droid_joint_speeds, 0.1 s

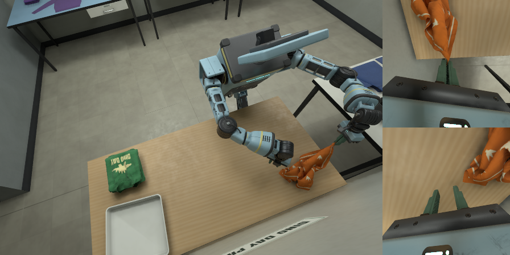R joints 112 13 -91 66 -95 82 -76, 607 -56 75, 4 4 -100, 77 64 5, 34. L joints 115 39 -75 73 -94 91 -74, 640 266 195, 14 -13 -98, -94 30 -17, 3. Torso joints 394. Base. Camera 783 -558 1131, -48 10 -87, 32 95 -7

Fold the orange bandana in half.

[0.01, 0.04, 0.00, 0.06, 0.00, 0.01, 0.10, 0.68, 0.13, 0.18, 0.12, 0.17, 0.07, 0.09, 0.21, 0.95, 0.000, 0.000, 0.000, 0.00]
